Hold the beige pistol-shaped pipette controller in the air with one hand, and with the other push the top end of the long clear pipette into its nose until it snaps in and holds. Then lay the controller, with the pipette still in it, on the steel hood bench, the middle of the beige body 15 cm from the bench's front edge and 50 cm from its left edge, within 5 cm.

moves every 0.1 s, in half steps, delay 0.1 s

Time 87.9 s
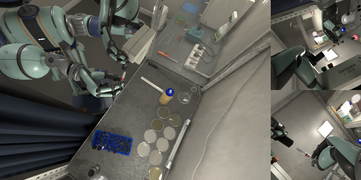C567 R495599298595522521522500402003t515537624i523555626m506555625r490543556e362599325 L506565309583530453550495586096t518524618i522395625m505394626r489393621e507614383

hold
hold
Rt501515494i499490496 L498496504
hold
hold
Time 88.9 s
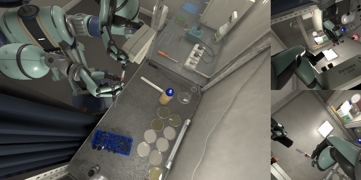C567 R495599298595522521522501402003t515537624i524554625m506555625r490543556e362599325 L506565309583530453550494586096t518524618i522395625m505394626r489393621e507614383

R497492508506502503500
R497490510506502503500
R497492508506502503500
R497492508
R497492506
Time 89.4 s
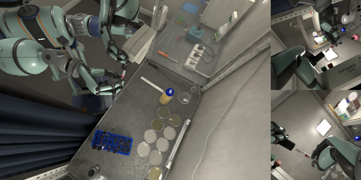C567 R495596298595523521520508402003t515537624i524554625m506555625r490543556e364596327 L506565309583530453550495586096t518524618i522395625m505394626r489393621e507614383

hold
hold
hold
R497496506
R497492506
R497490508
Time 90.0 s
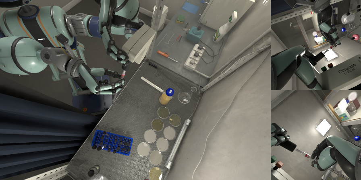C567 R495595298595524521520508402003t515537624i524554625m506555625r490543556e364596328 L506565309583530453550494586096t518524618i522395625m505394626r489393621e507614383

R499490508t503515495i497491496m500493497
R499488508
R499486508
R499484506
R499484506
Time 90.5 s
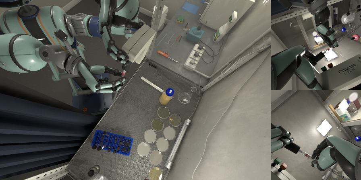C567 R496592299595524521520508402003t515537624i523554625m506555625r490543556e366595329 L506565309583530453550495586096t518524618i522395625m505394626r489393621e507614383

R499488506
R497488508
R497486508500500500500
R497486506 Lt492473506i499533504r502510503
hold
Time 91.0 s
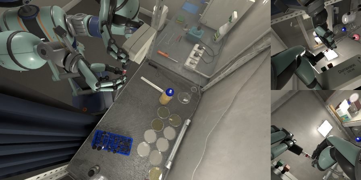C567 R497589298595524521520508402003t514537624i523554625m506555625r490543556e367595331 L506564309583529453550495586096t518524618i520395624m504394626r488393621e507614383

hold
R493502509t506516495i499492497
R491508507
R491512507
R493512507
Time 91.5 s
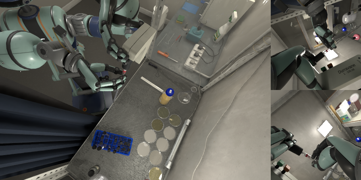C567 R497589298595524521520508402003t514537624i524554625m506555625r490543556e367595331 L506565309583529453550496586096t517524618i521395625m504394626r488392622e507614383

L498500504502500498500
hold
R495504507
hold
Rt503512496i498493497m500494497
Rt501504499i499498499m500498499
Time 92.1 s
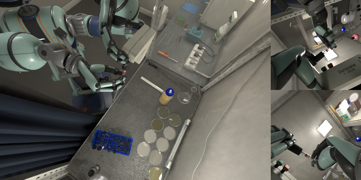C567 R496590299595524521520508402003t515537624i524554625m506555625r490543556e366595330 L506565309584529454550494586096t517523619i522395625m505394626r489392622e507614383

R492500505t500499500i500501500m500501500
R480496504
R466492499i500501500m500501500
R451486495t500500499i500501500m500501500
R443486496t500497500i500505500m500504500r500499503 L496498500
R441486494t500493500i500508500m500507500r500499505 L506510495498498504500
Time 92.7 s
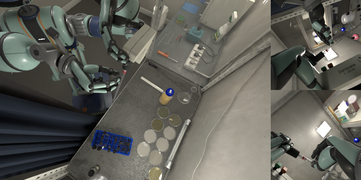C567 R490589297595524521520508402006t516535624i524556625m507557626r490543556e360593327 L506565309584529454550494586096t517523619i522395625m505394626r489392622e507614384

R445486495t500490501i500511500m500510500r500499505e457498476 L519526488495494511500
R458488498t500489500i500511500m500511500r500499505 L534542479491492515500
R470492501t500489500i500511500m500511500r500499505 L545554471488488519500
R482498504t500491500i500509500m500509500r500499504 L553566467486486523500
Rt500495500 L557570462484484526500
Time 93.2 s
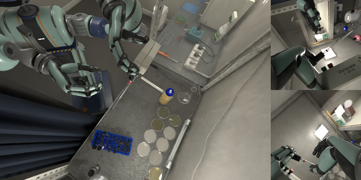C567 R478586294595524521520508402035t515522624i524571625m507571625r490541564e347589323 L513575304583536457544505589096t517523619i522395625m505394626r489392622e510621386

L556572460484484526500
L557574462484484526500e504540504
L557574462484484526500e502538498
L559572464484486526500
L559572462484486526500
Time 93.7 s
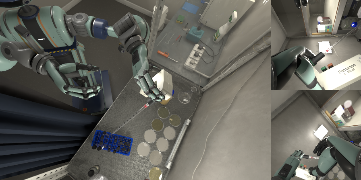C567 R477586294595524521520508402045t515517624i524577625m507577626r490540566e346589322 L529596292578550463526527593096t517524619i522395625m505394626r489392622e513633391

L557574462484484526500
L556574460484484526500
L555572462484484526500
L547574469485482528500
L538574476485482528500
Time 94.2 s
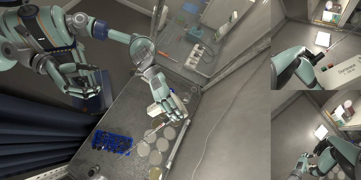C567 R477586294595524521520508402045t515517624i524577625m507577626r490540566e346588322 L545617281570563466504544590096t517524619i522395625m505394626r489392622e512642389

L525572485487480527500
L512570495489480527500
L499566506489478529500
L485562514489478529500t494474506r501512502
L470560523491478529500e491528489
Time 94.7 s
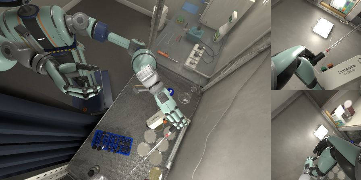C567 R477586294595524521520508402045t515517624i524577625m507577626r490540566e346588322 L550638277557576470474552582096t517524618i522395625m505394626r489392622e510651387

L461558530493478529500
L457556534495476529500
L455556537495476529500
L453556537493478529500
L453556537493476529500
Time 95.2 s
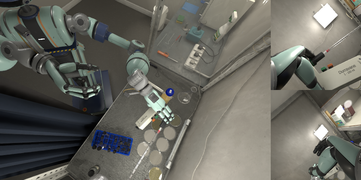C567 R477585294595524521520508402045t515517624i524577625m507577626r490540566e346589322 L540656284541588475444546569096t517524618i522396625m505394626r489392621e510658392

L453558537495476529500
L453558537495478531500
L455558537495478531500
L453558537495476529500e487530495
L454558539495476529500
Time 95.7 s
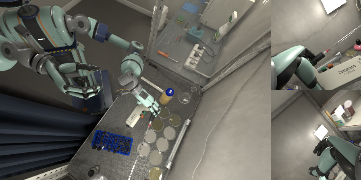C567 R477586294595524521520508402045t515517624i524577625m507577626r490540566e346589322 L526673293521595476420531552096t517524618i522396625m505394626r489392621e509666397

L456558539495478529500
L456562539493478531500
L456564539495478529500
L466572540498482524500
L478580540500488518500
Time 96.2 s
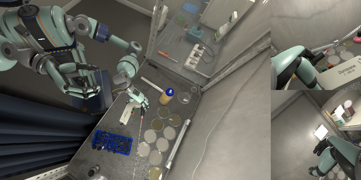C567 R477586294595524521520508402045t515517624i524577625m507577626r490540566e346589322 L513690303501596473406509531096t517524618i521396625m505394626r489392621e507674403

L494582539501496512500
R499500506 L506580536505504506500
L511574531506506501500e496510520
L513566527504506502500
L512550521502506500500
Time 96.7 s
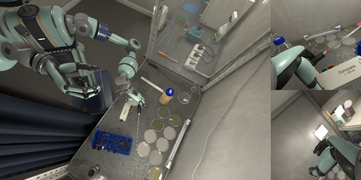C567 R477586294595524521520508402045t515517624i524577625m507577626r490540566e347589322 L511713312492597476404499529096t517523618i521396625m505394626r489392621e505678415

L508532517502504500500
L503514512502502500500
L501502506t495474506r500511503
hold
hold
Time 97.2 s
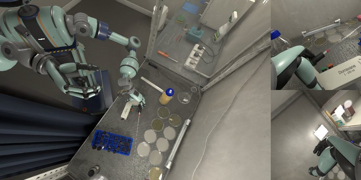C567 R477586294595524521520508402045t515517624i524577625m507577626r490540566e347589322 L513721315491597479405498532096t517523619i521396625m505394626r489392621e505678419

hold
L500496504498500500500
L500506504500500500500
L498520504506500499500
L496528504508500501500
L496526504508498499500
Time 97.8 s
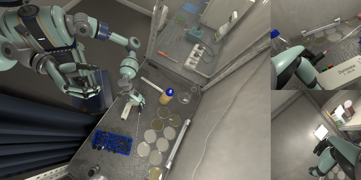C567 R477586294595524521520508402045t515517624i524577625m507577626r490540566e347589322 L513724315491598481405498533096t517523619i521396625m504394626r488392621e505679418

L498522504
L500514504502500500500
L500508504
L498504504
hold
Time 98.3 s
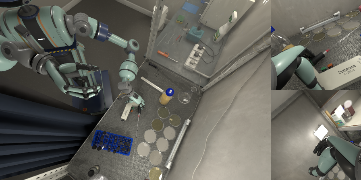C567 R477586294595524521520508402045t515517624i524577625m507577626r490540566e347589322 L513729315492599485405497532096t517523619i521396625m504394626r488392621e503682416

hold
Lt499485505i499516504m501511501r500506502
Lt499500500i499500500m500500501r500500501
Lt499501500i500500499m500499500r500499500
Lt499501499m500500499r500500499
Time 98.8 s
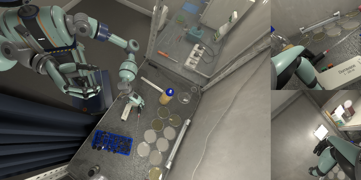C567 R477586294595524521520508402045t515517624i524577625m507577626r490540566e347589322 L512730315492599485405497532096t518524618i521394624m504393626r488391621e503682416

Li500499499m500500499r500500499
Lt499502498i500500499
Lt499504496i500494496m500495497r500495497
L500500504502500500500t498503496i500492494m500491494r500492495
Lt498503496i500487489m500489492r500492494
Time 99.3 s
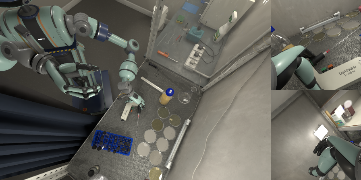C567 R477586294595524521520508402045t515517624i524577625m507577626r490540566e347589322 L512730315492599485405497532096t517527616i521394624m504391624r488389620e503682416

Lt499500499i500485490m500491494r500492494
Li500492495
Lt500498502i500498500
L500490504t500504497i500496497m500494495r500494495
L500474504i500495496
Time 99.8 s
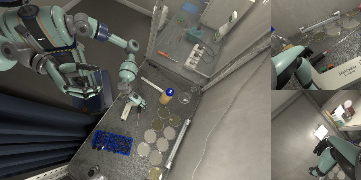C567 R477586294595524521520508402045t515517624i524577625m507577626r490540566e347589322 L512730315492599486405497532096t515529613i521378614m504379616r488378612e503682415

L501458506
L501446508
L505438512
L510432519e513474489
L513432525e516470494
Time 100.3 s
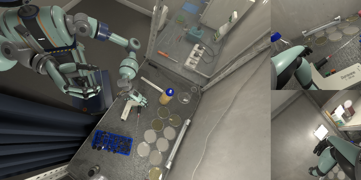C567 R477586294595524521520508402045t515517624i524577625m507577626r490540566e347589322 L513718316492599486405497532096t515533610i521374610m504373612r488373607e505678416

L513438527e514474495
L513450525
L510462519
L507478513
L503490510
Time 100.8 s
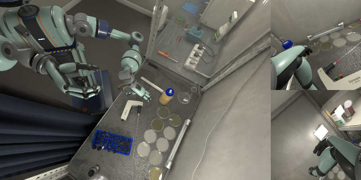C567 R477586294595524521520508402045t515517624i524577625m507577626r490540566e347589323 L516703321492599486405497532096t515533610i521374610m504373612r488373607e510667419

hold
hold
hold
hold
hold
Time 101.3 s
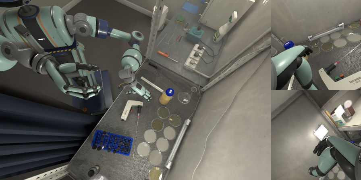C567 R477586294595524521520508402045t515517624i524577625m507577626r490540566e347589323 L516702321492599486405497532096t515533610i521374610m504373612r488373607e511666420

hold
hold
hold
hold
hold
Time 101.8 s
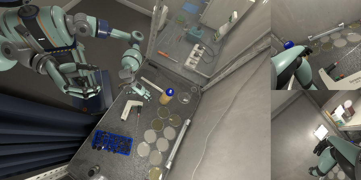C567 R477586294595524521520508402045t515517624i524577625m507577626r490540566e347589323 L516702321492599486405497532096t515533610i521374610m504373612r488373607e511667420

done
